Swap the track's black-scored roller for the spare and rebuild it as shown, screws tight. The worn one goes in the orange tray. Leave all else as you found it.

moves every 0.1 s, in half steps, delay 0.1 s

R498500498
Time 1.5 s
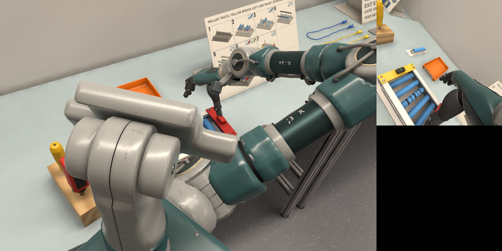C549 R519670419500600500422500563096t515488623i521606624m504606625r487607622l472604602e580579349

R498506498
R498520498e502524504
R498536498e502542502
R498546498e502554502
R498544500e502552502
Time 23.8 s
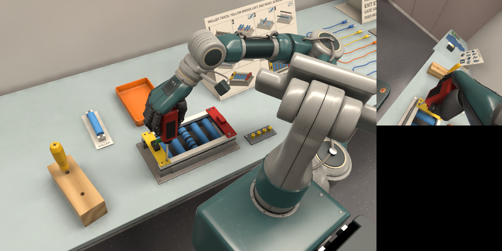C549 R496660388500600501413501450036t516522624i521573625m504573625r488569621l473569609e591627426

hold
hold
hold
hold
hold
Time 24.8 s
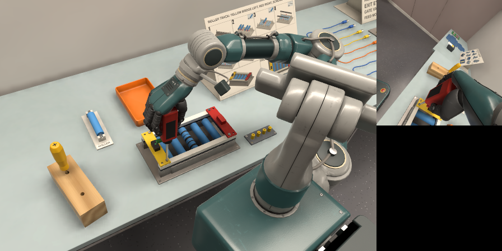C549 R496660388500600501413501450036t516522624i521573625m504573625r488569621l473569609e591627426

hold
R502500496
R502488498
R510478502
R526472510
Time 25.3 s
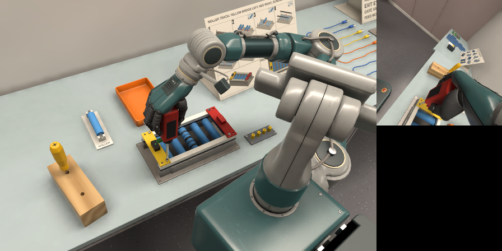C549 R496659388502600501413502450036t516522624i521573626m504573625r488570621l473569609e591626426

R552478524
R574490536
R586496544
R588498546
R588498548
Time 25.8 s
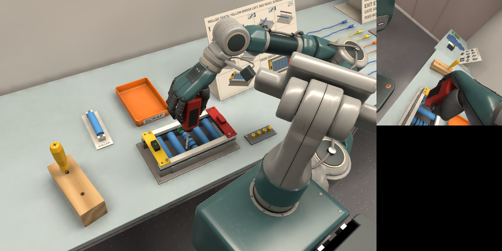C549 R514656398501600501413501450036t516522624i521573626m504573625r488570621l473569609e610630420

R588498548
R588496548
R586496548
R584498546
R576500540
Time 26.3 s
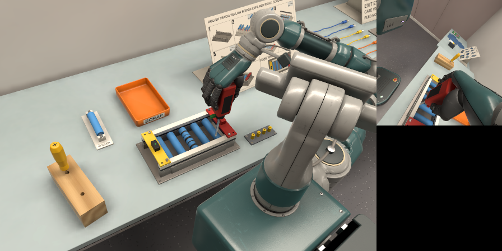C549 R536656411501600501413501450036t516522624i521573626m504573625r488569621l473569609e629633407

R554508528
R528516514
R510514504
hold
R500498498500500500500
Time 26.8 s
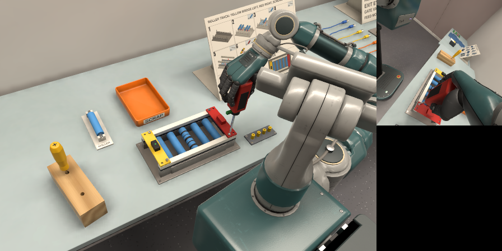C549 R544659415502600500413502450036t516522624i521573626m504573625r488569621l473569609e634634402

R500498496
hold
R498502496
R498506494
R498512494
R498518496
R498520496
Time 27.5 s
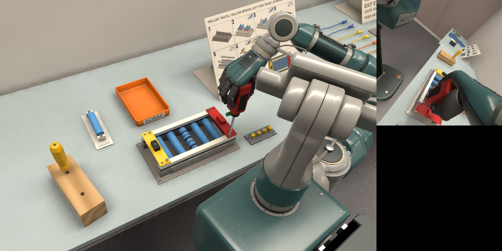C549 R544661415502600500413501450036t516522624i521573626m504573625r488569621l473569609e635634402

R500522496
R502518498
R500514500
hold
hold
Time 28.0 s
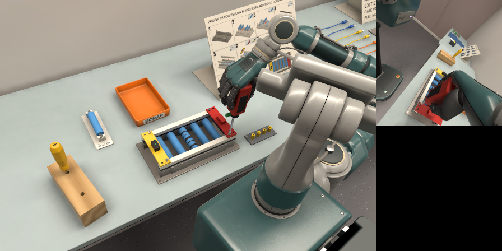C549 R543661414501600501413501450036t517522624i521573626m504573625r488569621l473569609e635634401

R500514498
hold
hold
hold
hold
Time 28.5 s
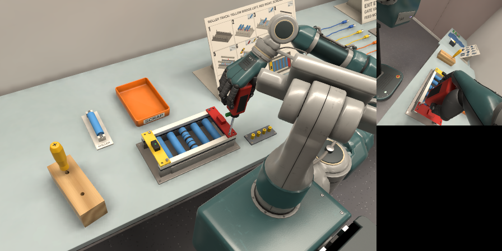C549 R543661414501600501413501450036t517522624i521573626m504573625r488569621l473569609e635634401

R500514500
hold
R498512498
hold
R500514498
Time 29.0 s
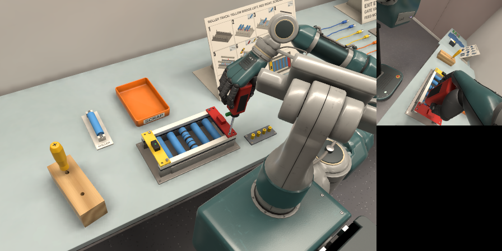C549 R543661414501600500413501450036t517522624i521573626m504573625r488569621l473569609e635634402

hold
R500514498
hold
R498512498
hold
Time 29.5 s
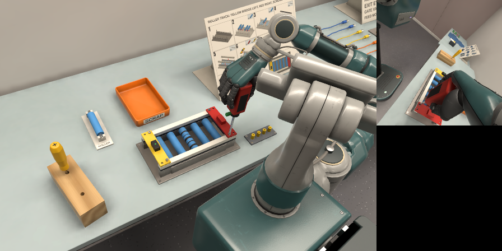C549 R544660414501600501413501450036t517522624i521573626m504573625r488569621l473569609e635634401

hold
hold
hold
hold
R500514500
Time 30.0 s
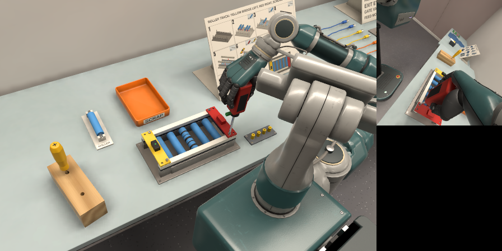C549 R543660414501600501413501450036t517522624i521573626m504573625r488569621l473569609e635634402

hold
R500512498
hold
hold
hold
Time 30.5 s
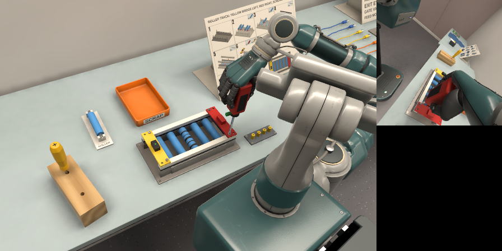C549 R543660414501600500413501450036t517522624i521573626m504573625r488569621l473569609e635634402

hold
R500514498
hold
hold
R500498498
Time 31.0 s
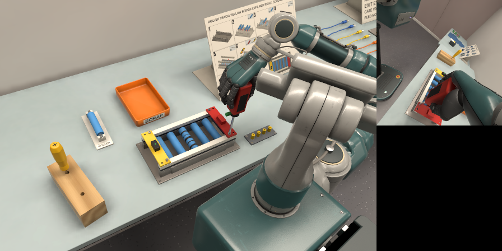C549 R543660414501600500413501450036t517522624i521573626m504573625r488569621l473569609e635634402

R498484500
R494468504
R488458512
R474470538
R460488566498500498500
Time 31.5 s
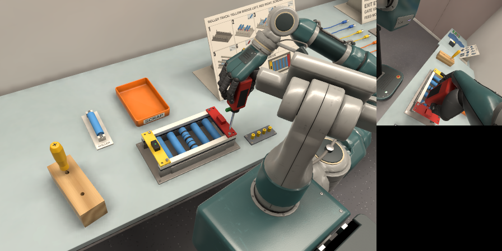C549 R542655417502600500413501450036t517522624i521573626m504573625r488569621l473569609e630634406

R450498586
R448500588
R452504578
R462510562502500498500e450498530
R478518538e472498516
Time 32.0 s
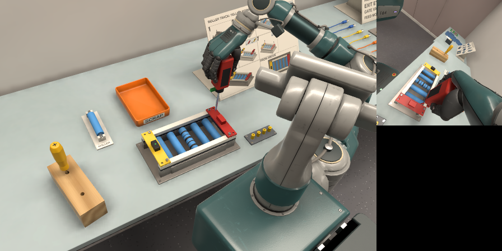C549 R530656439503600498413502450036t517522624i521573626m504573625r488569621l473569609e614634418

R490520514
R498514500
hold
hold
R500498496
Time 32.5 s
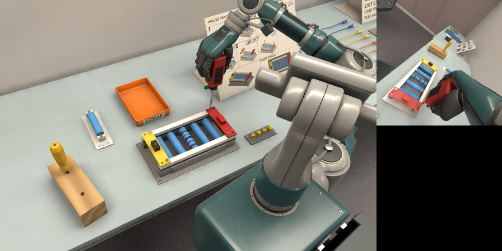C549 R528659441504600499413503450036t517522624i521573626m504573625r488569621l473569609e613634418

hold
R500500496
R498506496
R498514496
R498520496
R500520496
R502520498
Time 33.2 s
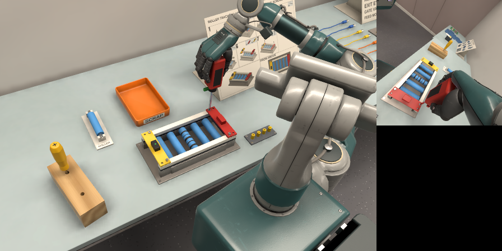C549 R528661441503600499413502450036t517522624i521573626m504573625r488569621l473569609e614635418

hold
R500518500
R500516498
hold
hold
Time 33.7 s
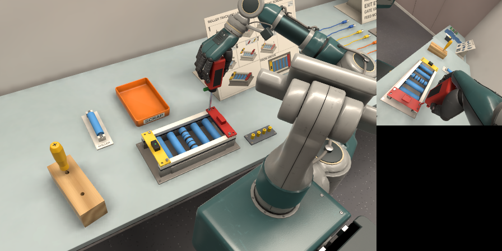C549 R528661441502600500413502450036t517522624i521573626m504573625r488569621l473569609e614635418

hold
R500516498
hold
R500516498
R502514498
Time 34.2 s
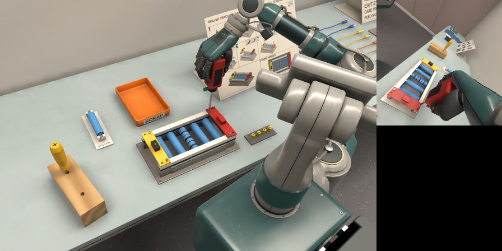C549 R528661441502600500413502450036t517522624i521573626m504573625r488569621l473569609e614635418

hold
hold
hold
hold
hold
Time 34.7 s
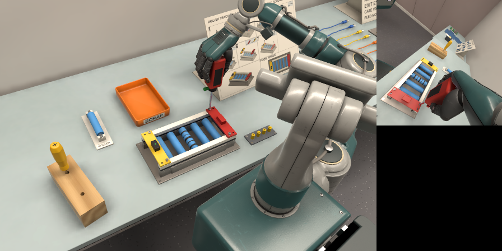C549 R528661441502600500413502450036t517522624i521573626m504573625r488569621l473569609e614635418

R500516498
R500514498
hold
hold
hold
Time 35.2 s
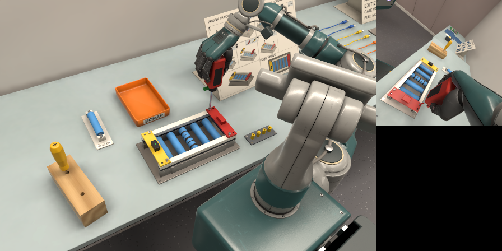C549 R528660441502600500413502450036t517522624i521573626m504573625r488569621l473569609e614635418

hold
hold
hold
hold
R502514498
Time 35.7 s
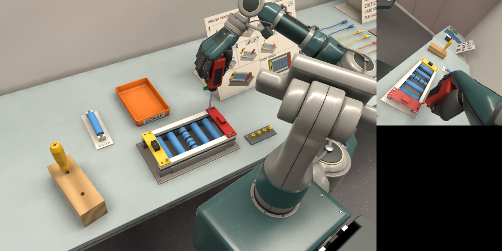C549 R528660441502600500413502450036t517522624i521573626m504573625r488569621l473569609e614635418

hold
hold
R500516498
hold
hold
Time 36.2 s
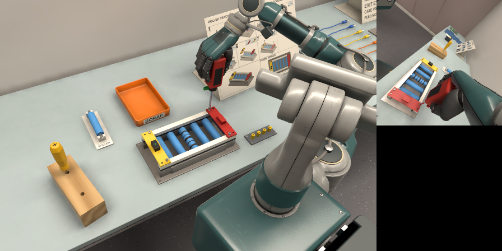C549 R528660441502600500413502450036t517522624i521573626m504573625r488569621l473569609e613635418

hold
R500514498
hold
hold
R502500498
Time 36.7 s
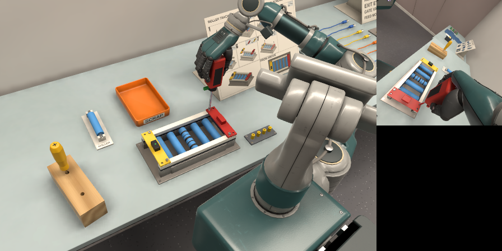C549 R528660441503600500413502450036t517522624i521573626m504573625r488569621l473569609e613635418

R498488496
R484478488
R466472474
R438478458
R412490446
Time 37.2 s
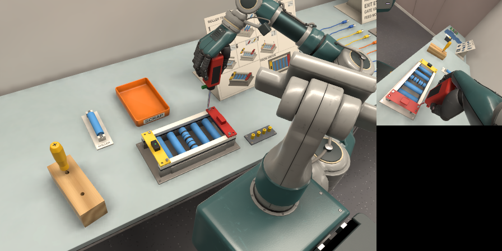C549 R524657439504600499413503450036t517522624i521573626m504573625r488569621l473569609e609634421

R396496440e438496526
R396498438498500502500e434492524
R398496438e430492522
R400498438e424494520
R400498438e416494518
